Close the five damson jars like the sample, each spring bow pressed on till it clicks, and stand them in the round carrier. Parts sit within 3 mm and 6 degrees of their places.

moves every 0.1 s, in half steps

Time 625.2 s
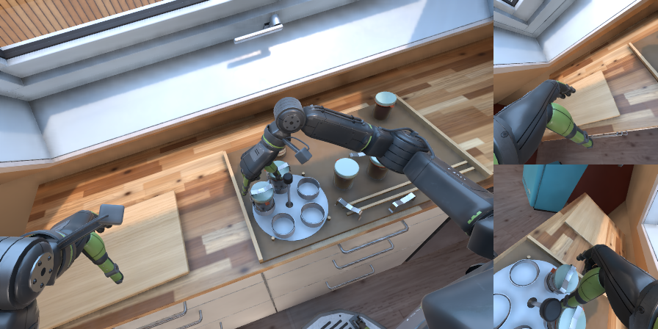C550 R488642349502600502408503462064t515493624i515600626m506544574r490541565l478540559e575625352 L421602293501600500553500415096t515512623i521394624m504394625r487393622l472396602e423597210

R535418516497454501500
R542444520499448502500l501499501
R544468524500452500500
R541482522500460500500
R534492518500468500500e497484501
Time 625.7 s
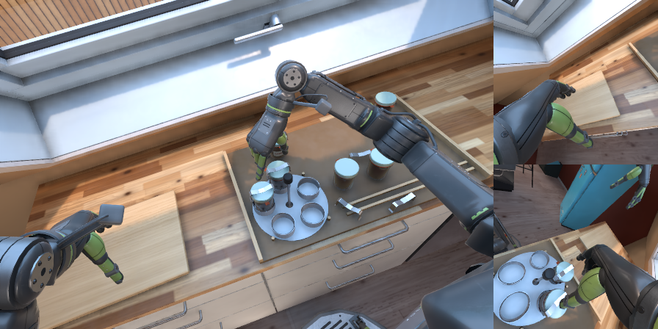C550 R498629355501600502432502427063t515493624i515600626m506544574r490540566l479539560e572616353 L421602293501600500553500415096t515512623i521394624m504394625r487393622l472396602e423597210

R533496515500472500500e506484502
R543498514500466500500e514478504
R556500513501456498500e517470507
R564498501501446498500e522468507
R567498489500442500500e527466506 Le499500504
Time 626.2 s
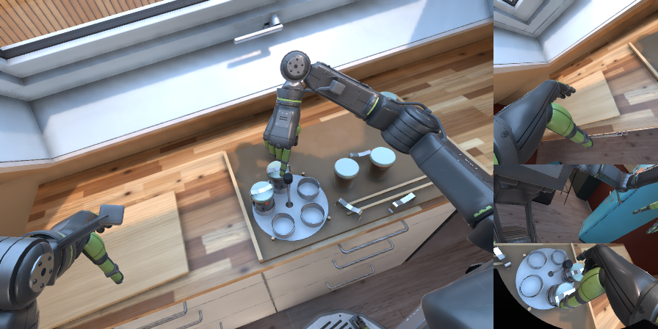C550 R510628358501600502464502407063t515493624i515600626m506544574r490540566l479539560e577610354 L421602293501600500553500415096t515512623i521394624m504394625r487393622l472396602e423597210

R560496477500444500500e528472504
R550498471498452499500e522480503
R535500473498466499500e516486501
R525500476500476500500e513486502
R532506473500470500500e518484502
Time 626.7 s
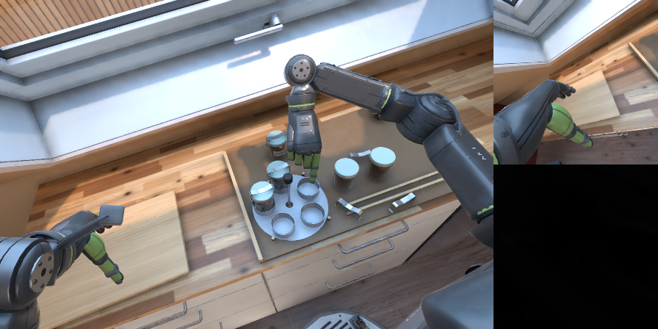C550 R521629352500600502502502400063t515493624i515600626m506544574r490540566l479539560e583604355 L421602293501600500553499415096t515512623i521394624m504394625r487393622l472396602e423597210

R541514467500460500500e525480502
R553536463498452499500e529492503
R563554462500446500500e534502503
R569572469501446498500e539502502
R567582475501452498500e540492500
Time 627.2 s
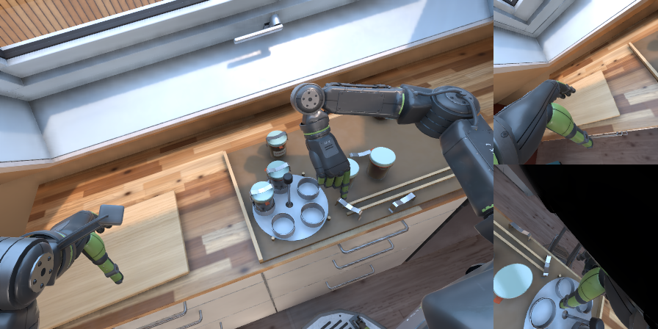C550 R535640343500600502545502411063t515493624i515600626m506544574r490540566l479539560e593602356 L421602293501600500553500415096t515512623i521394624m504394625r487393622l472396602e423597210

R563586481500456500500e534488499
R555582489498462499500e526484498
R543564493498472499500e516490498
R529544495500480500500e510500499
R515522495
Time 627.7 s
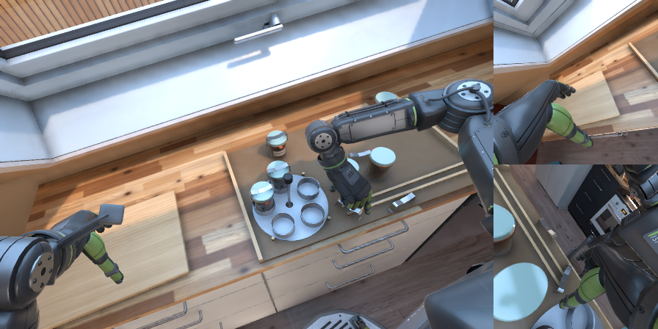C550 R548659339500600501570501429063t515493624i515600626m506544574r490540566l479539560e600600355 L421602293501600500553500415096t515512623i521394624m504394625r487393622l472396602e423597210

hold
hold
hold
R502514501498500499500
R502526504497498498500
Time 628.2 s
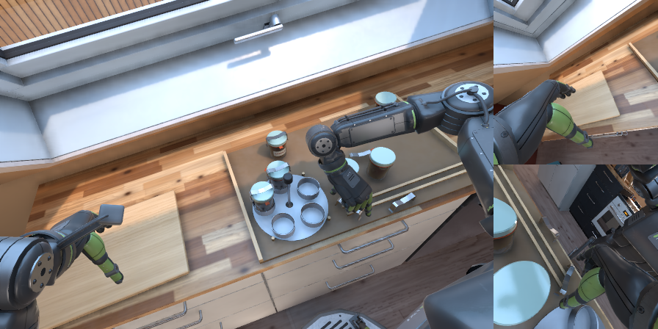C550 R549663339501600500571500430063t515493624i515600626m506544574r490540566l479539560e600601355 L421602293501600500553500415096t515512623i521394624m504394625r487393622l472396602e423597210

R503528502
R502522501
R503518499
R503514499
R503508499
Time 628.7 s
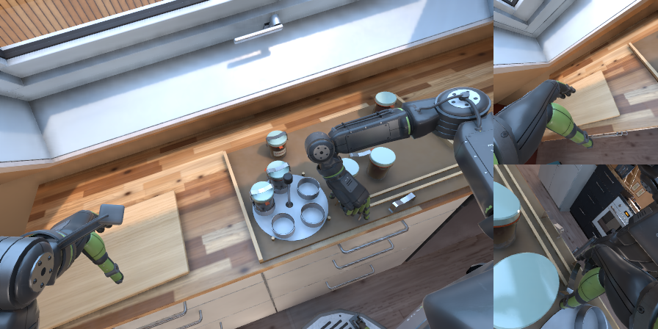C550 R549668340501600500572499430063t515493624i515600626m506544574r490540566l479539560e599604356 L421602293501600500553500415096t515512623i521394624m504394625r487393622l472396602e423597210

R503502499
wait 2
Rt500512500i500491500
hold
Rt500511500i500491499
Rt500500499
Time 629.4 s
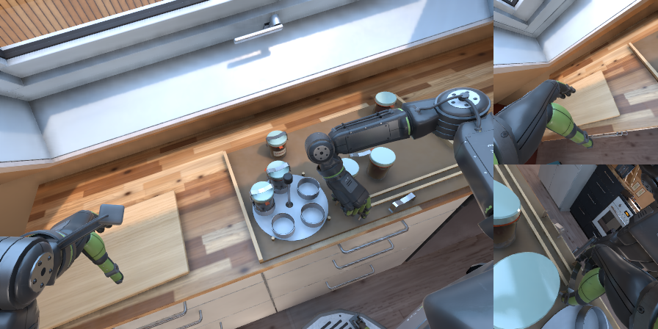C550 R549668340501600500572499430050t515503624i515592626m506544574r490540566l479539560e599605356 L421602293501600500553500415096t515512623i521394624m504394625r487393622l472396602e423597210

Rt500509501i500491501m501500499r500500499l500500499
Rt501522500i501479501m501500497r500500497l500500497
Rt502534497i502470499l501500497
Ri502470498m500500497r500500497
R503494499t502532496i502468497m500500497r500500497l501501497
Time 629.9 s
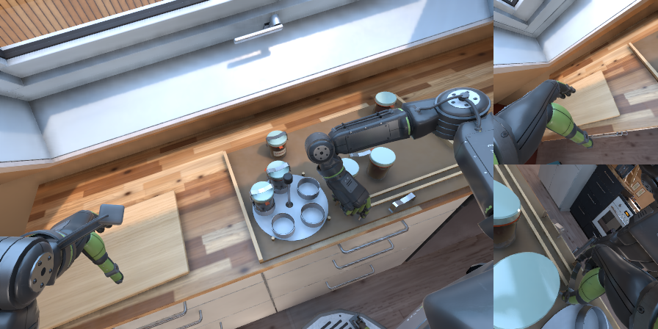C550 R549668340501600500572499430047t515505625i516590626m507544571r490540563l479539557e599605356 L421602293501600500553500415096t515512623i521394624m504394625r487393622l472396602e423597210

R503486499m500500497
R503472499500508500500m500500497r500500497
R501456498500520500500m500500497r500500497l500500498e514476497
R502438501500534500500e522468495
R502420504500546500500m500500497r500501497l500500498e533468493
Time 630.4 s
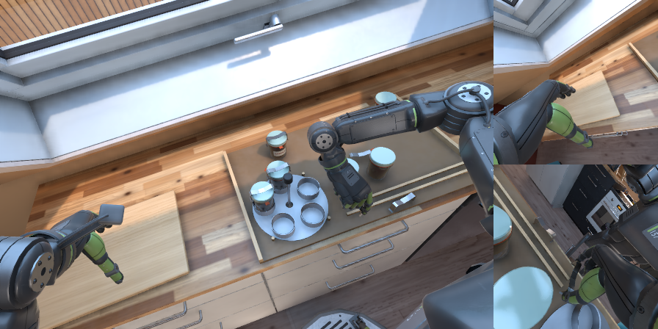C550 R548659340501600500561499421046t516506625i516590626m507544566r491540559l479540554e602600355 L421602293501600500553500415096t515512623i521394624m504394625r487393622l472396602e423597210

R504412508499556502500e540468490
R506416513499560502500e544470488
R505430518499560502500m500501498r499501499l500501499e542474487
R504450519498560499500
R504468519498558499500
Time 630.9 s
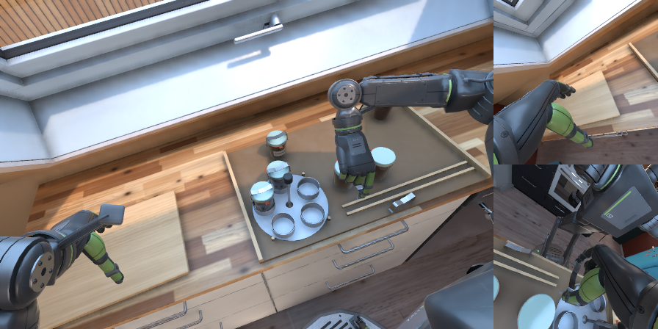C550 R549640344501600499511499401047t516506625i516590626m507545563r490541557l479541552e614593352 L421602293501600500553500415096t515512623i521394624m504394625r487393622l472396602e423597210

R503478521500558500500t501532496r500502499l500501499
R503486521500552500500
R504490519500542500500
R505494515502532501500e525498490
R504498512502526501500e520496492
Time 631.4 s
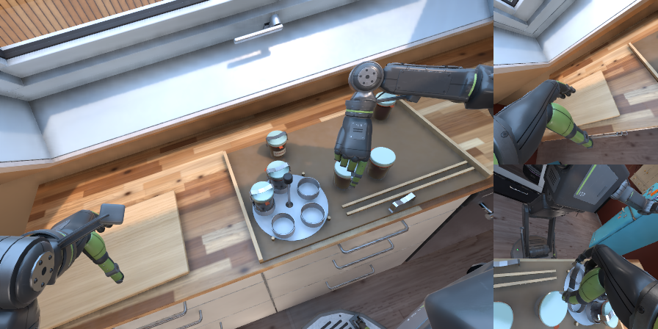C550 R549636349500600499468499405047t515506625i516590626m507545563r490543556l478542551e623593349 L421602293501600500553500415096t515512623i521394624m504394625r487393622l472396602e423597210

R503500514500528500500e520500492
R504500519499538502500e525504490
R505500522502548501500
R506502523502556501500
R506510530500556500500
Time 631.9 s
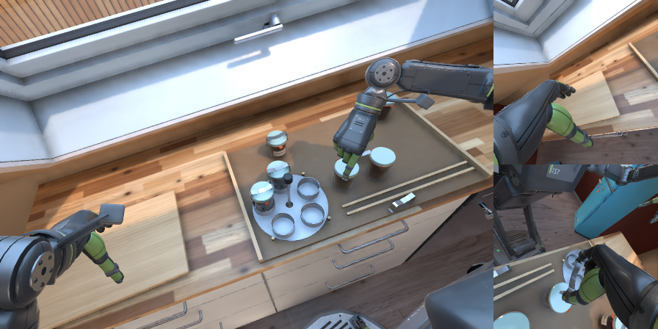C550 R550637355500600499434499425047t515506625i516590626m507545563r490543556l478542551e631594346 L421602293501600500553500415096t515512623i521394624m504394625r487393622l472396602e423597210

R506518542499554502500
R505526544500544500500
R505530537502532501500
R503522521502520501500
R502510508
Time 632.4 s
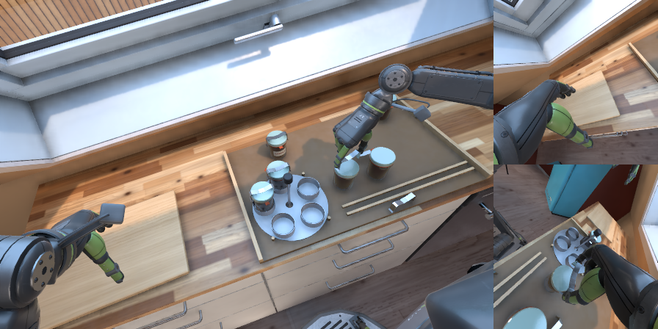C550 R551644364499600499412499453047t515506625i516590626m507545563r490543556l478542551e636598343 L421602293501600500553500415096t515512623i521394624m504394625r487393622l472396602e423597210

hold
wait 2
R502498497500500500500
hold
R503506495504500505500
R501514491508500510500e517504489
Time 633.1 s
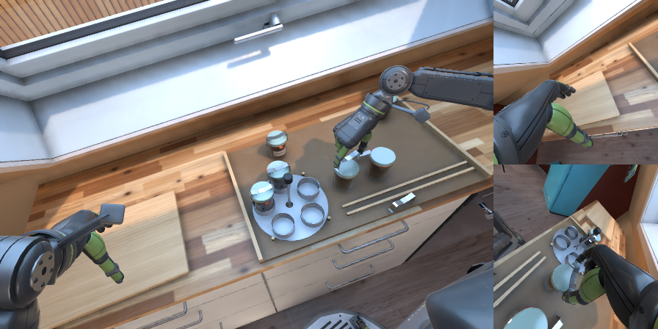C550 R551645364498600500411498454047t515506625i516590626m507545563r490543556l478542551e637598343 L421602293501600500553500415096t515512623i521394624m504394625r487393622l472396602e423597210

R503522492
R502524494504502505500
R501528498
R501528498500500500500
R501526498
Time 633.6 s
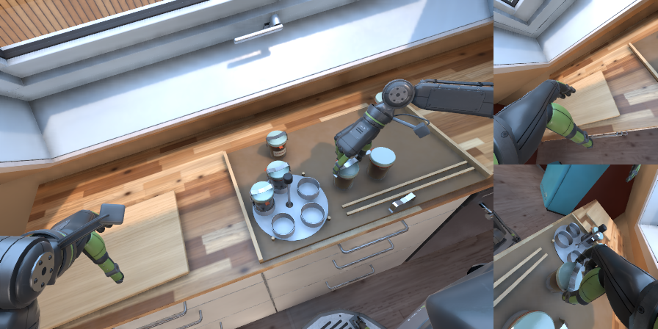C550 R551652364494600503411496454047t515506625i516590626m507545563r490543556l478542551e639601341 L421602293501600500553500415096t515512623i521394624m504394625r487393622l472396602e423597210

R501524498
R504528498t504531496
R504534498
R504534501t503533496i502469497
R504528501
